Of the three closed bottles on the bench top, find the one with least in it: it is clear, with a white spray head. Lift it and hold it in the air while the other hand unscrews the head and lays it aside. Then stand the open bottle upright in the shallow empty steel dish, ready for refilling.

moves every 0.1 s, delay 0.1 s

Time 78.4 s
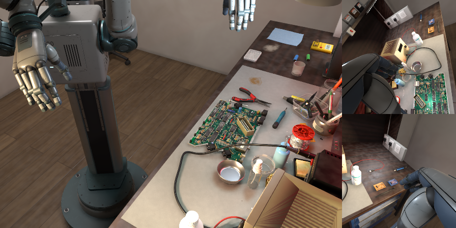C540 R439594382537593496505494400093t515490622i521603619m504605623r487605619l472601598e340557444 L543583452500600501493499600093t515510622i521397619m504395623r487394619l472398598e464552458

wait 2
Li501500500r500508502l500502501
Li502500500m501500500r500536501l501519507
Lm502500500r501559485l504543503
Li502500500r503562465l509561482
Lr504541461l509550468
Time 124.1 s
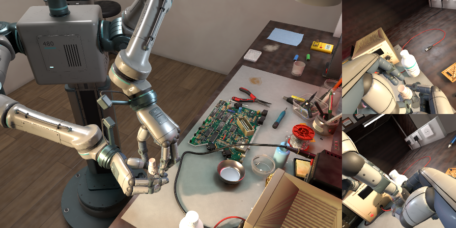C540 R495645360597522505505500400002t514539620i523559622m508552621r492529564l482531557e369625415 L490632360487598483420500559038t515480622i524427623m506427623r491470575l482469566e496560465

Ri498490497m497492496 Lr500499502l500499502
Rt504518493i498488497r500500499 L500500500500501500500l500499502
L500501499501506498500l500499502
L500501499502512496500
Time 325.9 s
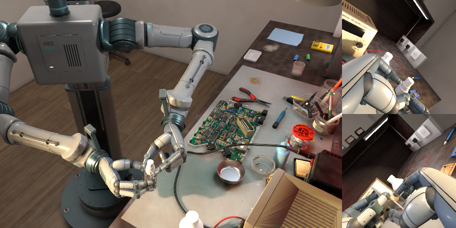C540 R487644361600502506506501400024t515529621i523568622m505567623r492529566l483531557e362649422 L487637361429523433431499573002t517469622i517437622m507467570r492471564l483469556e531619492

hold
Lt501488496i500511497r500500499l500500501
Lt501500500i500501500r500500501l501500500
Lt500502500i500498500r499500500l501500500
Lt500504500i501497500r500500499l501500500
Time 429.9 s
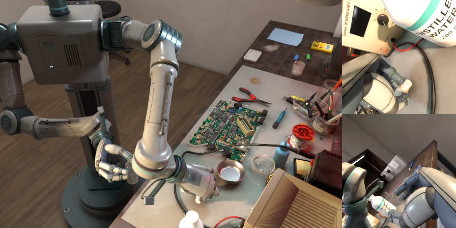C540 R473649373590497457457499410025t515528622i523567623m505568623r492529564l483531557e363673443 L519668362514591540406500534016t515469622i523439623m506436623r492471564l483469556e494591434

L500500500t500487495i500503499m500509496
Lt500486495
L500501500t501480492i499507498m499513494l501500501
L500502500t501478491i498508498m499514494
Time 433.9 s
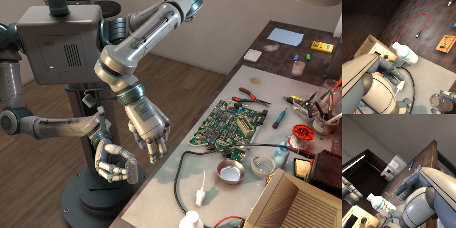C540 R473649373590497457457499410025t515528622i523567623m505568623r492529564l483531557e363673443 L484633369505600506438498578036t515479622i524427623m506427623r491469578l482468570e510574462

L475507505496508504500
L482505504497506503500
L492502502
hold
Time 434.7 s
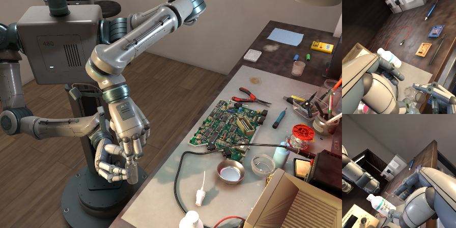C540 R473649373590497457457499410025t515528622i523567623m505568623r492529564l483531557e363673443 L473637371500600499448500585034t515477622i524428623m506428623r491469578l482468570e513577463

L502511499t501492499i500504500m500504499r500500498l501500499
L501510499t500501500i499500500m500499500r500501500l501500501
L501508499i500499500r499500500
L501504499t499504501i500498500m500498501l500500501
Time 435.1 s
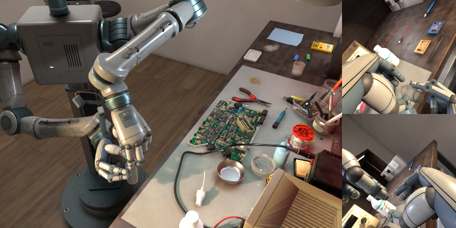C540 R473649373590497457457499410025t515528622i523567623m505568623r492529564l483531557e363673443 L473642371500600500448500585027t516473621i523430623m506430622r491469578l482468570e513578462

hold
L500500500r500500499
hold
Lt500494500i500505500m500505500
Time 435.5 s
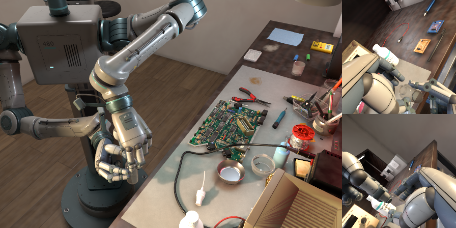C540 R473649373590497457457499410025t515528622i523567623m505568623r492529564l483531557e363673443 L473643371500600499448500585032t515476622i524429623m506429623r491469578l481468570e513578462

Lm500506500
Li500505500
Lt500496500i500505500m500506500
Lt500496500i500505500m500506500
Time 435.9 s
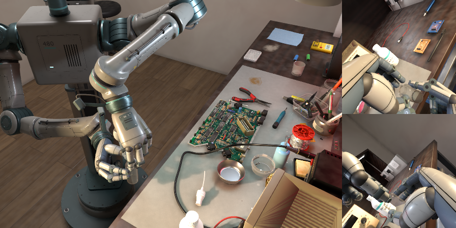C540 R473649373590497457457499410025t515528622i523567623m505568623r492529564l483531557e363673443 L473643371500600499448500585022t515471622i524433623m506434623r491469578l481468570e513578462

Lt500496500i500505500m500506500
Lt500496500i500505499m500506500
Lt500495500i500505499m500506500
Lt500501500m500501499
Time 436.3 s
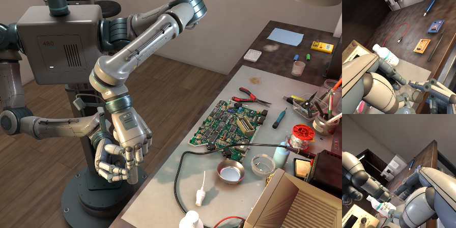C540 R473649373590497457457499410025t515528622i523567623m505568623r492529564l483531557e363673443 L473643371500600499448500585012t515467622i524440622m506440624r491469578l481468570e513578462

Lt500496498i500499500m500503498
Lt501488496i499502500m500507497r500501497l501500498
Lt502481493i499505499m500510496r501501496l502501496
Lt502480492i498508498m499511495
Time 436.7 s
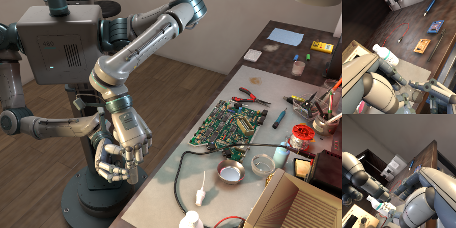C540 R473649373590497457457499410024t515528622i523567623m505568623r492529564l483531557e363673443 L473643371500600499448500585011t515467622i524440622m506441623r491469578l481468570e513578462

Lt502480492i498509497m499513494r500501496l502500496
L500500500r500501496l502500496
Lr500501496
Lm499512495r500501496l501501496
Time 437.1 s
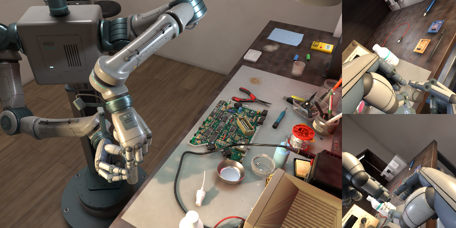C540 R473649372590497457457499410024t515528622i523567623m505568623r492529564l483531557e363673443 L473643371500600499448500586009t515466622i523441622m506441623r492470573l483469564e513578462

Lr500501496l500501496
hold
Li499508498r500501496l500500497
Lr500501496
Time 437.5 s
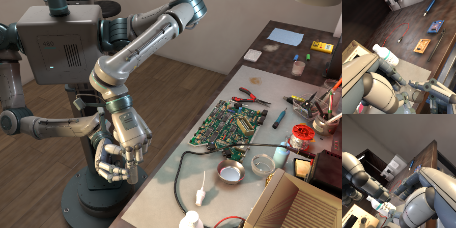C540 R473649373590497457457499410024t515528622i523567623m505568623r492529564l483531557e363673443 L473643371500600499448500586009t515466622i523441622m506442623r492471569l483470560e513578462

Rt501519494i499490498m500490496
Rt500506498i500497499m500497499r500500499l501500500 Lr500500496l500499499
Rt500499500i500501500m500501500r500500499l500500499
Rt500497500i500503500m500503500r499500500l500500501
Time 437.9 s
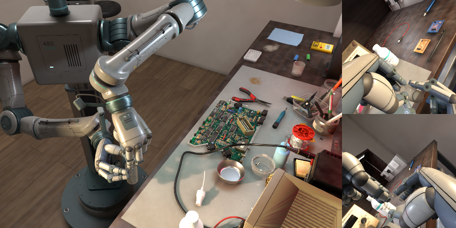C540 R473649372590497457457499410026t515527622i524568623m505568623r492529564l483531556e363673443 L473643371500600499448500586009t515465622i523441622m506442623r492472566l483469557e513578462

Rt500495500i500505500m500505500r499500500l500500501
Rt500484500i500516500m500516500r500500503l500501505
Rt500486500i500513500m500512500r500501509l500500505
Rt500490500i500508500m501508500l500501509
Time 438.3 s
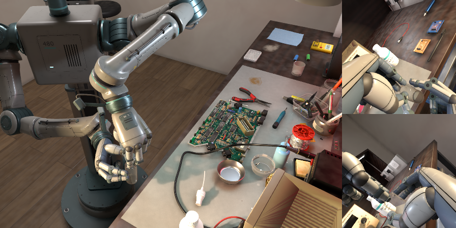C540 R473649373590497457457499410045t515518622i524578623m505579623r492529566l483531558e363673443 L473643371500600499448500585009t516465622i523441622m506442623r492472565l483469557e513578462

Rt500498500l500500505
Rr499502506l500501508
Rr500501503
Rr500501503l500501505
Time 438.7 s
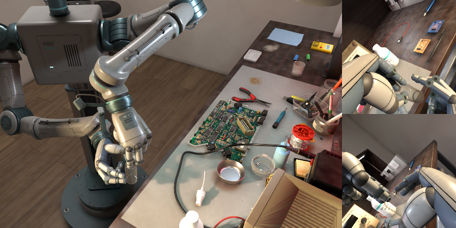C540 R473649373590497457457499410055t514512622i524582623m506583623r491530576l483531567e363673443 L473643371500600499448500585009t516465622i523441622m506442623r492472565l483469557e513578462

Lt500481492r500499498
Rl500501502
hold
hold
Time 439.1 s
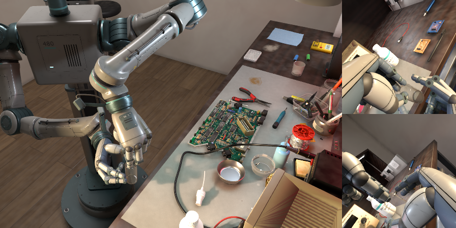C540 R473649373590497457457499410055t514513622i524582623m506583623r492531578l482532570e363673443 L473643371500600499448500585009t515465622i523441622m506442623r492471564l483469557e513578462

R498500501
R489499505
R478498511
R468496517e469508510
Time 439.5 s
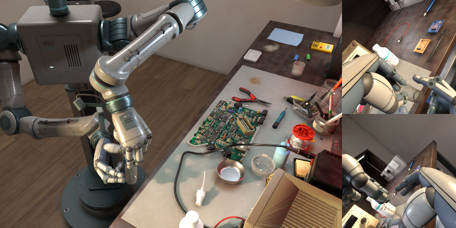C540 R471649373590497457457499410055t514513622i524582623m506583623r492531578l482532570e361673444 L474643371500600499448500585009t515465622i523441622m506442624r492471564l483469557e513578462

R462494523e464509514 L501500501
R462491530e464507516 L510499502500498500500
R466489535499501500500e467506517 L521499504500495500500
R471488537e472505518 L531499506500493500500
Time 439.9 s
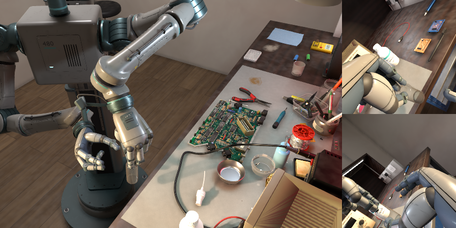C540 R454646386590497457457499410055t514513622i524582623m506583623r492531578l482532570e343677451 L476642371500600499446500584009t515465622i523441622m506442624r492471564l483469557e515579464

R476488536500500500500e477504518 L537499508500492500500
R480489531e481502516 L540498508500491500500
R483491526e484502513 L541498508501491500500
R490495515 L542498508501491499500
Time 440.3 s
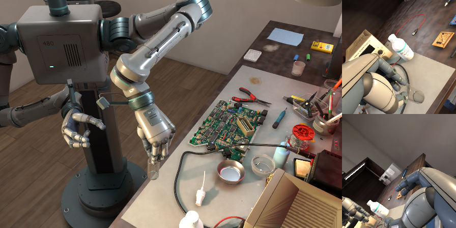C540 R444641401590497456456499410055t514513622i524582623m506583623r492531578l482532570e334678458 L493642374499600499436500577009t515465622i523441622m506442624r492471564l483469557e520583472

R497499504 L541499508500491499500
R500500500 L542499508500491500500
L542499508500490500500e509513513
L541498508500490499500t502482493i499509497e509518510
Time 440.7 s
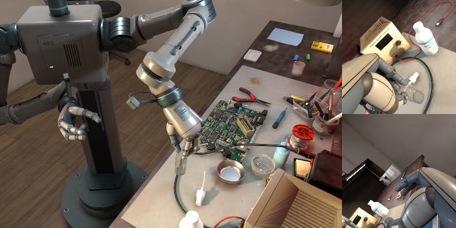C540 R442640403590497456456499410055t514513622i524582623m506583623r492531578l482532570e333679459 L509641377499600499428500569009t515465622i523441622m506442624r492471564l483469557e523587477

R500500500 L540498508501491500500e509522509
L539499507501492500500e507519507
L536499507500492499500e506517506
L530498506500493499500e504513503
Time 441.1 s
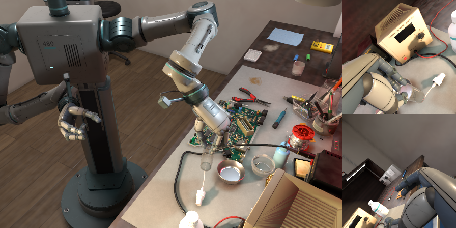C540 R442640403590497456456499410055t514513622i524582623m506583623r492531578l482532570e333679459 L527640380499600500419500558008t515465622i524441622m506442623r492471564l483469557e527595481

L526499505500494500500
L522499504500495500500
L519499504500496500500
L511499502
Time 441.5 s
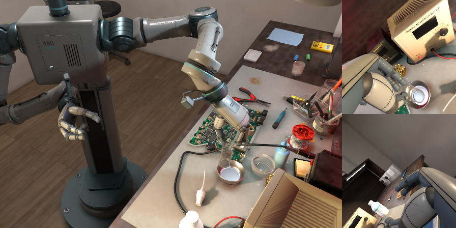C540 R442640403590497456456499410055t514513622i524582623m506583623r492531578l482532570e333679459 L540639383500600500413500550008t515465622i524441622m506442623r492471564l483469557e529600483

L503500500500499499500
hold
hold
L501509497502500499500
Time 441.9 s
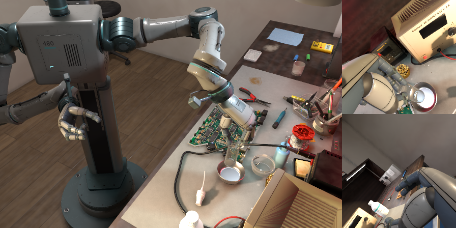C540 R442640403590497456456499410055t514513622i524582623m506583623r492531578l482532570e333679459 L542639383500600500412500548008t515465622i524441622m506442623r492471564l483469557e529599483

L502517494504500497500
L501520495
L500518497501500499500
L501515500
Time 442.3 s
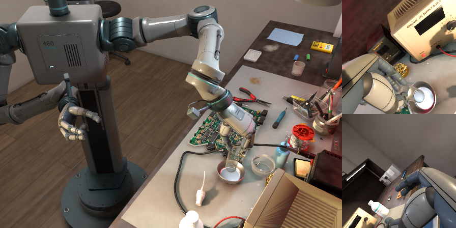C540 R442640403590497456456499410055t514513622i524582623m506583623r492531578l482532570e333679459 L542646381503600504412501548008t515465622i524441622m506442623r492471564l483469557e528598479

L501512500
L500510500t503482493m500512494
L499506499
L500504500
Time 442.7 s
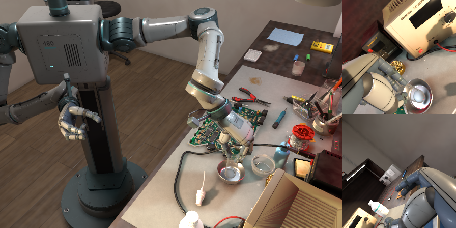C540 R442640403590497456456499410055t514513622i524582623m506583623r492531578l482532570e333679459 L543651381503600504412501548008t515465622i524441622m506442623r492471564l483469557e528599479

L500505501
hold
hold
L500502500t501485495i498507498m499509496
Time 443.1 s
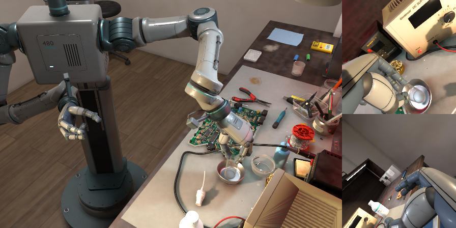C540 R442640403590497456456499410055t514513622i524582623m506583623r492531578l482532570e333678459 L542651381503600503412502548009t516466622i524441622m507442623r492471564l483469557e528599479

L500500500t500495499i499502500m500503499r500500499
Lt500501500i500499500m500499500r500500501
Lt500503500i501497500m500497500r499500500
L500500500t500505499i501492500m500495499r500500499
